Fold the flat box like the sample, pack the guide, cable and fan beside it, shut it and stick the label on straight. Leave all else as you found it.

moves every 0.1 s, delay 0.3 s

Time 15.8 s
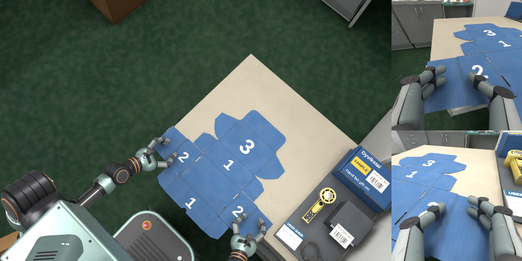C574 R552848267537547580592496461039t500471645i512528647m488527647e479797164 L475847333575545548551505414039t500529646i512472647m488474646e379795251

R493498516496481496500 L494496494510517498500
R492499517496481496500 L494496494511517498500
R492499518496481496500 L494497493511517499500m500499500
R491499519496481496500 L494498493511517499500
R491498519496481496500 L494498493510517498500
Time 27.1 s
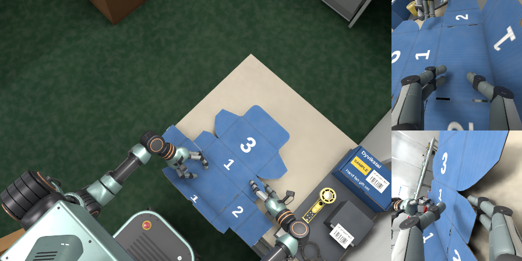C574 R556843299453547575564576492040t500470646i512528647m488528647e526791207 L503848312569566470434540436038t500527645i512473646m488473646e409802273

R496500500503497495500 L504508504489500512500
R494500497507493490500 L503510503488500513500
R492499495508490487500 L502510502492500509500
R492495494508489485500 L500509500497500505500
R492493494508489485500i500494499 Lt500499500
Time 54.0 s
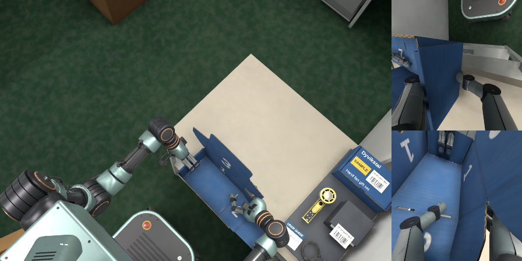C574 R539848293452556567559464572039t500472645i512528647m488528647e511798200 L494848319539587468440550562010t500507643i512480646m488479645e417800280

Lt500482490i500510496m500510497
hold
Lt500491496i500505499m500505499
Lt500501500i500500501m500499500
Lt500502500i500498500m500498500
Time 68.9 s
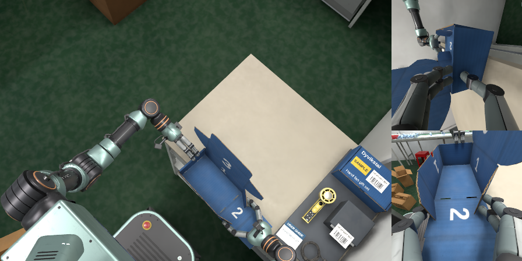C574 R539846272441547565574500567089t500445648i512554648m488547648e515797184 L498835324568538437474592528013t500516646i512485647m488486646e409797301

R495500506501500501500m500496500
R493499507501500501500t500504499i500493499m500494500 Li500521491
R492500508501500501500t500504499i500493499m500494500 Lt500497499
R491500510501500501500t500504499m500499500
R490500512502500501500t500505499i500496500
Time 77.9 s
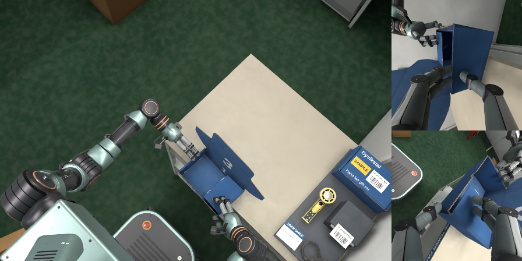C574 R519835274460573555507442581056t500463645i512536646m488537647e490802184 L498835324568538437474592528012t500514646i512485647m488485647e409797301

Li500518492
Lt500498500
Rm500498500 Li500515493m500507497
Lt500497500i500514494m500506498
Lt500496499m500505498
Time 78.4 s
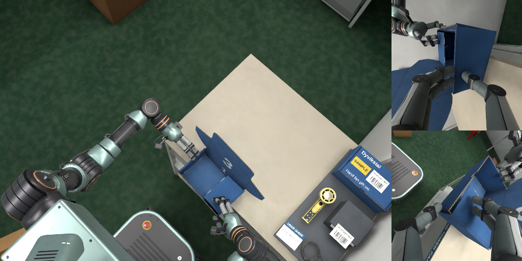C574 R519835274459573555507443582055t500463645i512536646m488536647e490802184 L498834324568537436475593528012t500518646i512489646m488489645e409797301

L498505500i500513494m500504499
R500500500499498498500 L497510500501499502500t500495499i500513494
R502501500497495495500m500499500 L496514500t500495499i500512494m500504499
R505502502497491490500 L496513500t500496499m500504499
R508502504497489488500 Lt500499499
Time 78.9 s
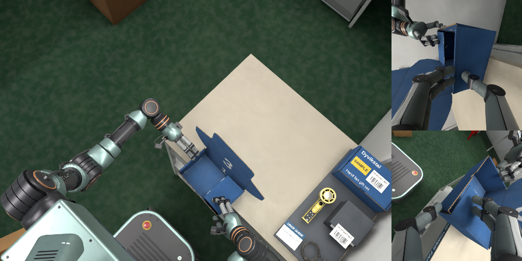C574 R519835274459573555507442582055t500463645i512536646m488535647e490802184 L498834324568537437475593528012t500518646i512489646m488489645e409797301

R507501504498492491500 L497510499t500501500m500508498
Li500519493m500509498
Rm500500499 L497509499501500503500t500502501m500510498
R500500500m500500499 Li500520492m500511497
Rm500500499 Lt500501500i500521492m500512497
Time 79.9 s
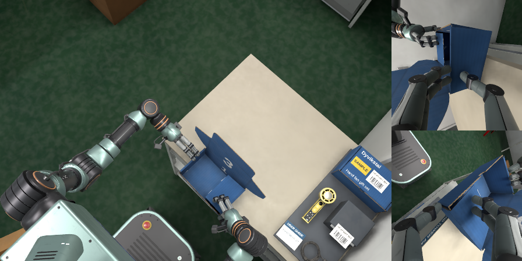C574 R522836275464581546487447583056t500463645i512536646m488536646e489802191 L498836324568538437474592528016t500515646i512482647m488483647e409797301

R503500501500499500500 L498510498i500524490
Li500524490m500514496
Li500525489
R500501500501498499500t500506500i500495501 Lm500515495
R501503501504493496500 Li500525489
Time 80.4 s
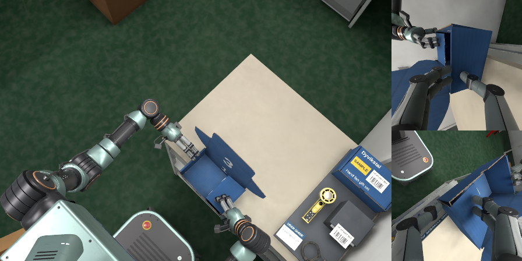C574 R524836275464582544483447583055t500463646i512536646m488536647e491802192 L498835324568538437475593528014t500515645i512483647m488484647e409797301

R503504502507489493500t500506499i500495500m500500499
R503505503508487491500t500500499i500495500 Li500525489m500515495
R503505503508486491500i500494500 Li500526489
R505507504505487490500t500505499i500496499m500497500
R507510505502489490500t500508499i500497499m500496500 Li500526488
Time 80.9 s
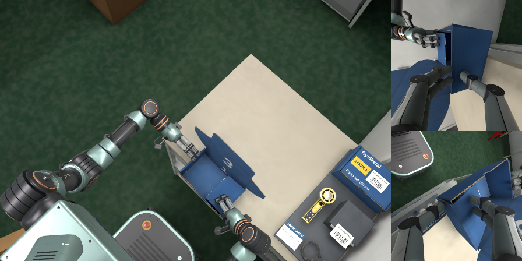C574 R524837275464582545475445580049t500468646i512532647m488536647e492802191 L498835324568538437475593528014t500515645i512484647m488485647e409797301

R507511506500491490500i500497499
R507511505499491490500t500505499i500496499m500496500
R507510505498494493500t500505499i500494499m500496500 Li500526488
R508509505497497497500t500505499i500494499m500495500 Lm500515495
R508509505496499499500t500505499i500493499m500495499
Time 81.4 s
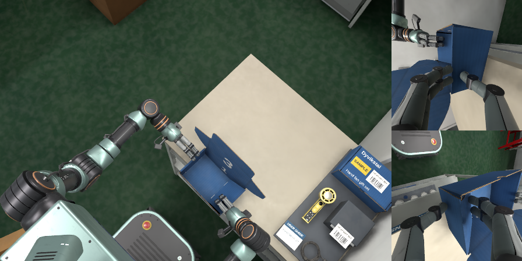C574 R527841277468584545447445565039t500474645i512528646m488533646e491802194 L498835324568538437475593528013t500515645i512485647m488486646e409797301

R508508505496500499500t500505499i500493499m500495499
R506506504496500498500t500506499i500492499m500495499
R505503502497500498500t500506499i500492499m500495500 Li500526487
R505502501497500497500t500506499i500492499m500494500
R504502501t500506498i500491498m500494499
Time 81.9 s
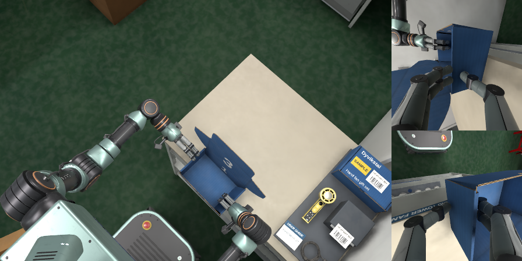C574 R530846279471588538440452564027t500481643i512523646m488527645e493802200 L498835324568538437475593528013t500515645i512485647m488486646e409797301

Rt500506498i500488497m500493499 Li500526487
R502502500499500499500t500507498i500487496m500492498
Ri500486496 Li500527487
Rt500508497m500491498 Lm500514496
Rt500509497i500485496
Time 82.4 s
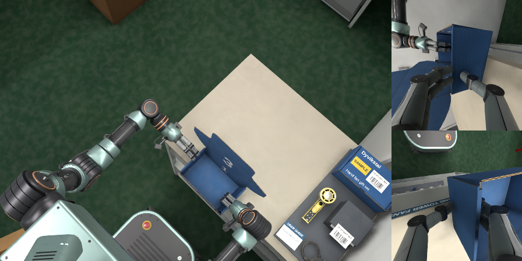C574 R532847280474590535438457565017t500487642i512520646m488522645e493801203 L498835324568537437475593528012t500515645i512485647m488486646e409797301

R502502499500500501500t500510496i500484495m500490497
R503502499503500503500
R503502498506500506500t500511495i500483494m500489496
R503502498508500508500t500512495i500482494m500488496
R503501498507501507500m500487496
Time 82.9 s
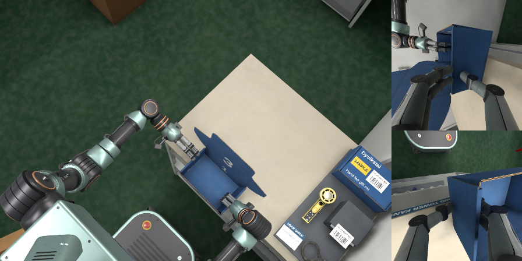C574 R532847280475590535438457565016t500488643i512520646m488521645e493801203 L498835324568537437475593528012t500515645i512485647m488486647e409797301

R502501498504501504500t500513494i500481493m500486496
R501501499502500502500t500514494i500481493m500486496
R501503500
R501505500
R500506500i500482493
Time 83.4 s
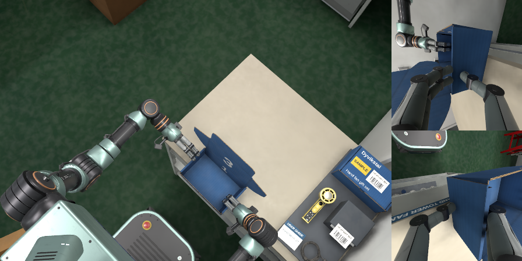C574 R533847280466583544443445561011t500490642i512517646m488519645e498801197 L498835324568538437475593528012t500515645i512486647m488486647e409797301

R500508500m500487495 Lm500513495
R500510500
R500511500
Rt500513494i500483494
R500509500499500500500
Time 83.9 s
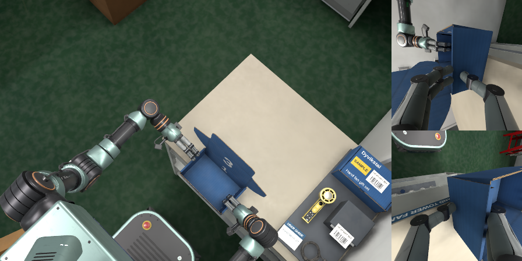C574 R533848280466583545443444560010t500491642i512517646m488519645e499801197 L498835324568538438475593528012t500515645i512486646m488487646e409797301

R499504500496500498500 Lm500512496
R499500501495500496500
R499500501496500497500
Lm500512496
Rt500514493
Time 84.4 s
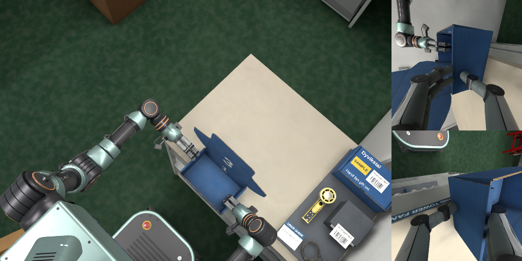C574 R533848279468584543442447561010t500492642i512518646m488520645e498801197 L498835324568538438475593528012t500515645i512486646m488487646e409797301

Lm500511496
hold
Rt500511495i500489497m500492498 L496512500
Rt500503498i500497499m500498499 Lm500511497
Rt500499500i500501500m500501500
Rt500498500i500502500m500502500
Rt500497500i500503500m500503500
Rt500494501i500504500m500504500 Lm500511497
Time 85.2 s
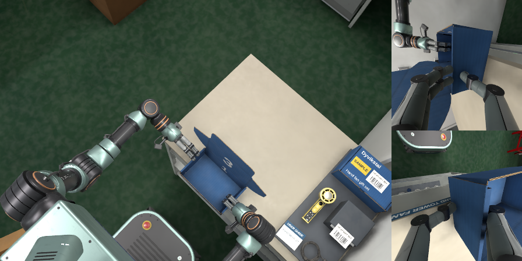C574 R533848280470587540440450563010t500491642i512517646m488519645e496801199 L498835324568538437475593528012t500515645i512486646m488486646e409797301

Rt500488502i500506500m500507501
Rt500488502i500506500m500505501
Rt500491502i500504500m500501501
Ri500501501
Rt500496502
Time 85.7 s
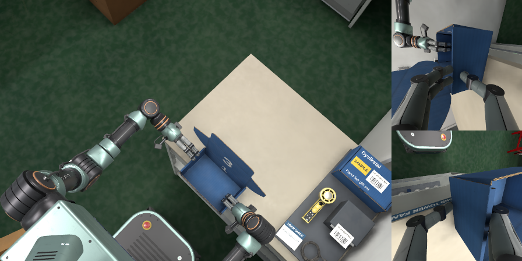C574 R533848280470587540440450563025t500482644i512523646m488525646e496801199 L498835324568538437475593528012t500515645i512486646m488486646e409797301

Rt500495501i500499500
Rt500495502
R501500501497500497500t500494502 Li500526487
R502500503493499494500t500494502
R502500504492499493500t500493501 Lm500510497
R501500504493499493500t500494501
R501500502496499495500
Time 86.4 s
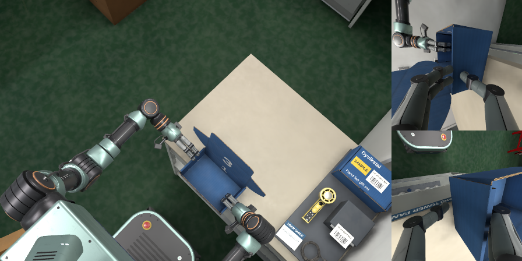C574 R533848279471588539440452564030t500477645i512524646m488525646e496801200 L498835324568538437475593528012t500515645i512486646m488486646e409797301

Rt500496501
hold
hold
Rt500498500
Rt500504500i500495500m500496500
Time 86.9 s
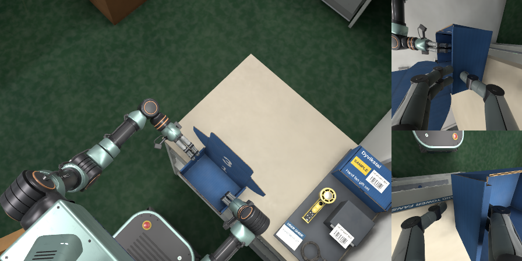C574 R533847280479593530434464567035t500473646i512524646m488525646e491801206 L498835324568537437475593528012t500515645i512486646m488486646e409797301

Rt500506499
Rm500496500
Rt500506500i500495500m500496500 Li500526488
Ri500496500m500496500
Rt500504500i500495500m500496500
Rt500505500i500501500m500501500
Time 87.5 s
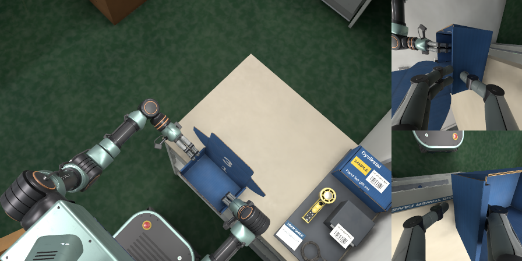C574 R534848280479593530435464567026t500477645i512520646m488521646e491801206 L498835324568538437475593528012t500515645i512486646m488486646e409797301

Rt500505500i500501500m500501500
Rt500505500
Rt500505500
Rt500505500
Rt500505500
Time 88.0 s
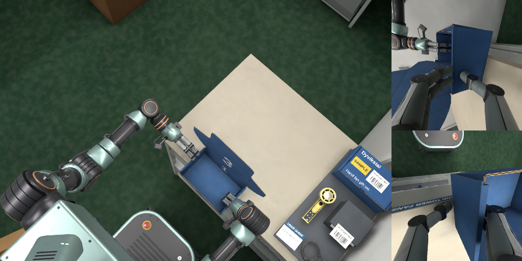C574 R533848280479593530435464567018t500484645i512519647m488519647e491801206 L498835324568538437475593528012t500515645i512486647m488486646e409797301

Rt500505500
Rt500501500i500498500m500499500 Lm500509497
Rt500509496i500491497m500492498 Li500526487
Rt500516491i500485494m500486495
Rt500520488i500482493m500483494
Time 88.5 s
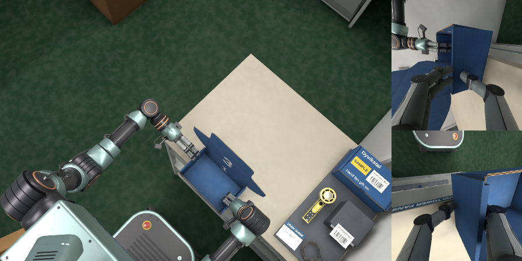C574 R534848280479593530435464567012t500491646i512519647m488520647e491801206 L498835324568538437475593528012t500515645i512486647m488486646e409797301

Lm500509498
Rt500518490
hold
R500499501501500502500
R500500501505500505500
R501501500509500509500 Li500525488
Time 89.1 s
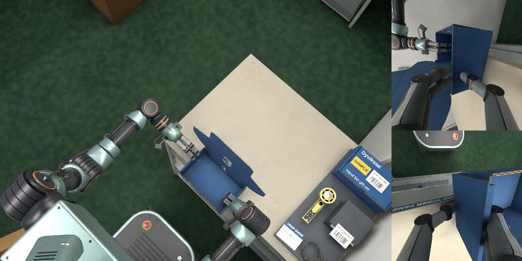C574 R534848280479593529434464567002t500494643i512513645m488514645e491801206 L498835324568538437475593528012t500515645i512486646m488486646e409797301

R501500499511500511500
R502499499511500511500
R502498499508500508500i500489496m500490496
Lm500510497
R502501499t500522488i500490497m500491497 Li500526487
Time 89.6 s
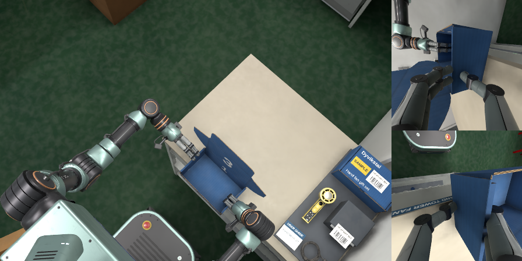C574 R534848280472589536438455564003t500493644i512513645m488513645e496801201 L498835324568537437475593528013t500515645i512485647m488485647e409797301

R502503499
R502505499
R502507499 Li500527487
R502509499 Lm500511497
R501510499
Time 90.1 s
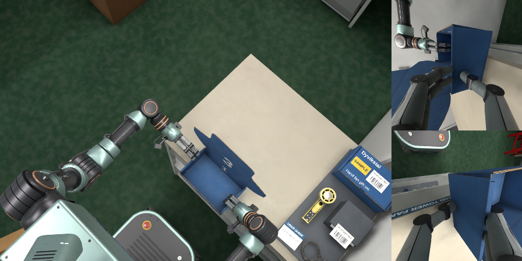C574 R534848280467585541441448561005t500491645i512513644m488513645e498801199 L498835324568537437475593528013t500515645i512485647m488485647e409797301

Ri500486495m500488495
R501508499503499503500
R501504500500499501500 Lm500511496
R501500500498499499500
R501499500
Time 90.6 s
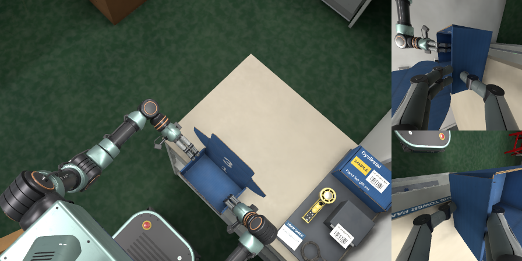C574 R534848280468585541440448561005t500491645i512513644m488514645e498801199 L498835324568538438475593528013t500515645i512485647m488485647e409797301

hold
hold
R504499505 L501511504
R509499510 L506511510
R514500516 L511511516i500528486
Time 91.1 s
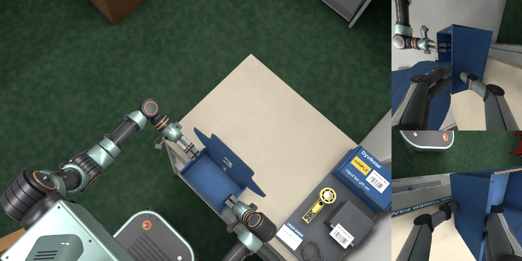C574 R534848280470587538439452563004t500493644i512513644m488514644e497801201 L498835324568538437475593528013t500515645i512485647m488486647e409797301

R517500520 L515512520
R519500521 L517512522
R518500521 L517512522
R515500518 L514511519
R512499514 L511511515
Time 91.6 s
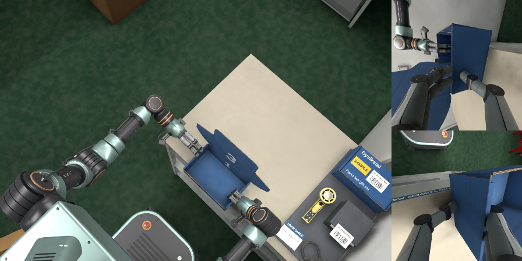C574 R539848285470587538439451562004t500492644i512512644m488514644e502800206 L502835329568537437475593528013t500515645i512485647m488486646e415794306

R507499508 L506512509
hold
hold
hold
Rt500510495i500493498m500493498 L498512501m500511497
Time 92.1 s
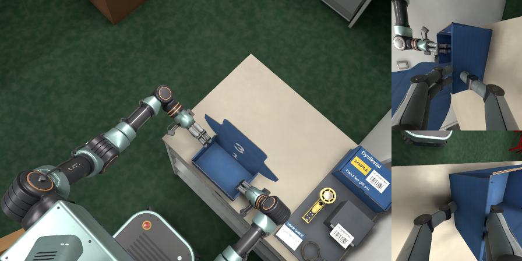C574 R545848293470587538439451562004t500492644i512512644m488514644e509796214 L509835337568537437475593528013t500515645i512486646m488486646e425787314

Rt500501500i500499500m500500501
Rt500499500i500501500m500502500
Rt500498500i500503500m500503500 Lm500512497
Rt500497499i500504500m500504499
R501501501t500488499i500509500m500509500 Li500528487
Rt500478500i500520501m500517501
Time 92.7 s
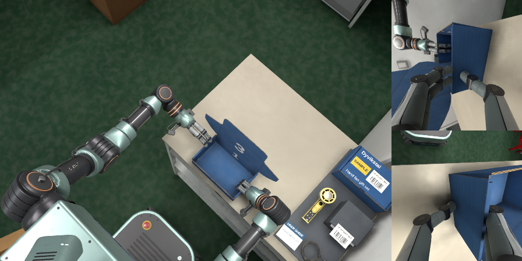C574 R545848293470587539439451562006t500490645i512513645m488514645e509796213 L509835337568538437475593528012t500515645i512486646m488486647e425787314

Rt500474501i500525502m500525502 L498512501m500511496
Rt500473500i500528501m500528501
Rt500464500i500528501m500529501
Rt500452497i500526500m500529500
Rt500449494i500521500m500522500
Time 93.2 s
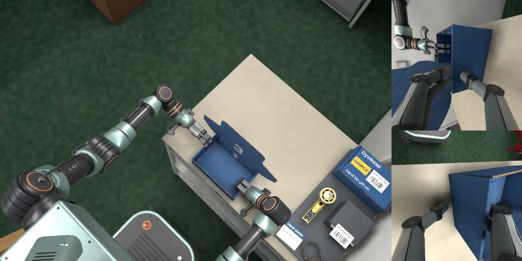C574 R545847293469586540439450562034t500476645i512527646m488527646e509796213 L509835337568538437475593528012t500515645i512486646m488486647e425787314

Rt500453492i500511499m500510499
Rt500457490i500504499m500501499 Li500526488
Lm500509497
Rt500463490 Li500525488
Rt500464489 Lm500508497
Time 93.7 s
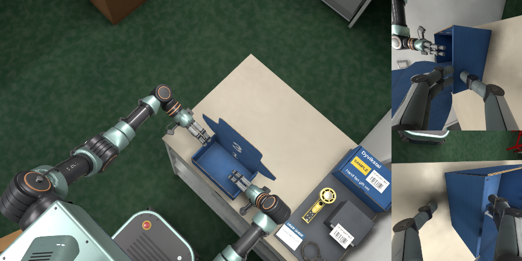C574 R545844295470586540439450561100t500452647i512568647m488570647e509796214 L509835337568537437475593528011t500515645i512487646m488487646e425787315

Rt500464489
hold
Li500524489m500508498
Rt500467492
Lm500507498
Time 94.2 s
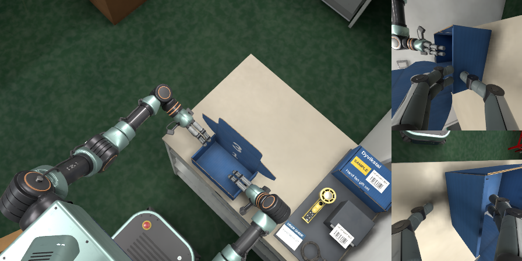C574 R545844295470587540438451562105t500445644i512568647m488568647e509796214 L509835337568538437475593528011t500515645i512487646m488487646e425787315

Rt500467493
R503516494
Li500523490m500507498
Rt500467491
R503516494t500466490
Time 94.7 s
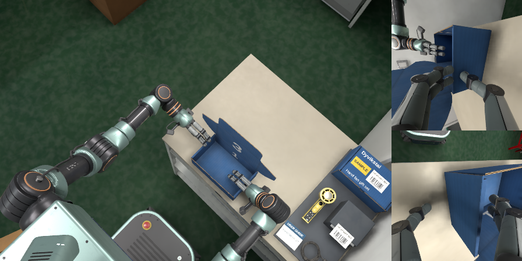C574 R545843295471587539438451562108t500443645i512568647m488568646e509796215 L509835337568538437475593528011t500515645i512487646m488487646e425787315

Rt500466490 Lm500506498
R503516494 Li500523490
R503514494t500468489
R504508494500499503500t500468489 Li500523490
R504498495500497503500t500470489
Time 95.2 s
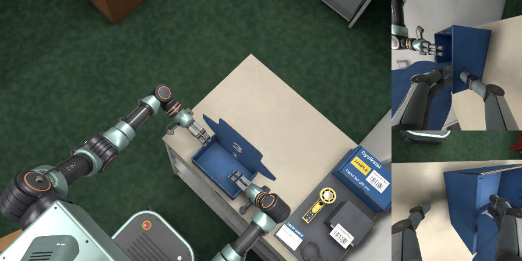C574 R545843295471587539438452562111t500440646i512568647m488568646e509796215 L509835337568538437475593528012t500515645i512487646m488486646e425787315

R504485497502497504500
R504468501505498506500t500494497 Lm500507498
R504463496505499505500t500515507 L498508500m500508498
R506471486504500504500t500521509 L497502500i500524489
R510483473499506503500t500518507 L496496501501500502500i500524489
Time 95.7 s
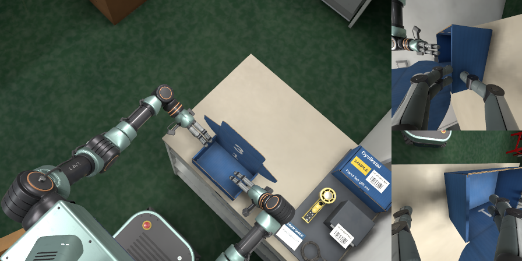C574 R546838293467586539438450560126t500409636i512568647m488568646e510796214 L510835337568538437475593528013t500515645i512485647m488485647e425787314

R514492462492516502500 L494490501
R517499456486526502500 L490486501497498504500i500518491
R519502454484533502500 L484484500491495508500i500510495m500497501
R521504455483537502500 L481484502483491513500t500495499i500505497m500494502
R524505458484538501500 L480486502475487520500i500502499
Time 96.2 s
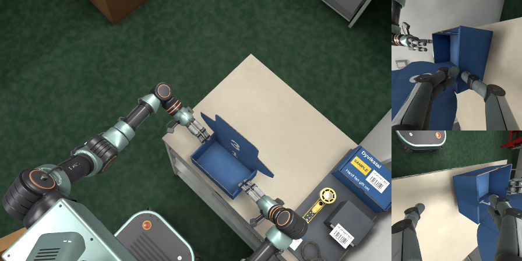C574 R552827282469586540450449570121t500430645i512568647m488568646e516796203 L508832338567540437472592528006t500518646i512498642m488492645e422789313

R527507463485538500500 L481488502469485524500t500494499i500499500
R531509465487539499500 L481489502468484526500t500494498i500497500
R534511468489539497500 L479491502467483527500i500496501
R534511472491536496500 L478492501467483526500t500499500i500490504
R532510477493533495500 L477493500467483526500t500502501i500489505
